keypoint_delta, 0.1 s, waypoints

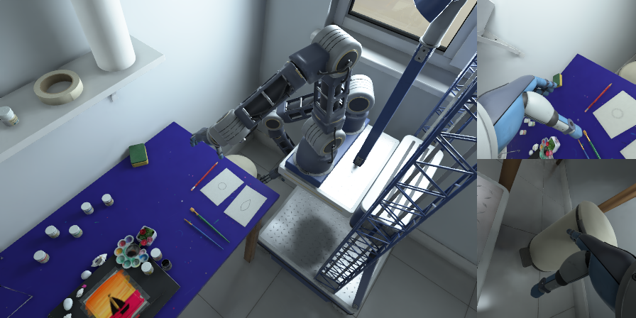R 248 1478 915, 7 100 2, -97 7 -23, 81, tips 13 -11 103, 23 122 80, 4 129 86, -15 123 81. L -74 784 609, 0 100 0, 77 0 -64, 81, tips 13 10 103, 18 -89 104, 3 -89 105, -11 -90 102. Camera 1796, 2 81 59, 100 -3 0

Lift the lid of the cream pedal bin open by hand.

R477429508498500499499499496t500500500i500500500m500502497r496503495 L426542536506504528479496485
